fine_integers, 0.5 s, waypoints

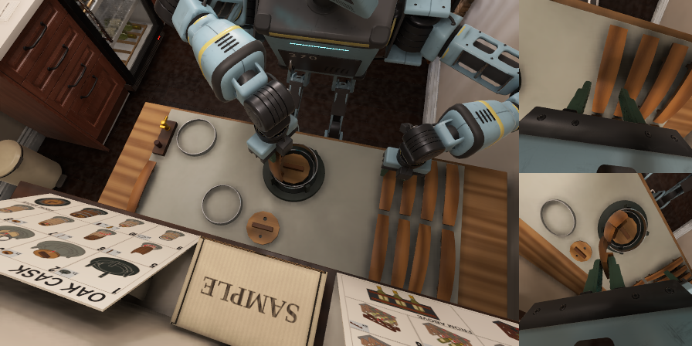R 516 -36 286, 0 0 -100, -88 48 -1, 13. L 416 297 87, 0 0 -100, 1 100 0, 51. Base. Camera 790 72 929, -31 -19 -93, -27 96 -11
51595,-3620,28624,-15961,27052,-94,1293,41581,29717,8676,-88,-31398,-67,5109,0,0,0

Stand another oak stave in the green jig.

50754,-3286,22980,-16053,26996,-88,38,41706,29766,3867,-88,-31410,-51,5109,-57,20,3
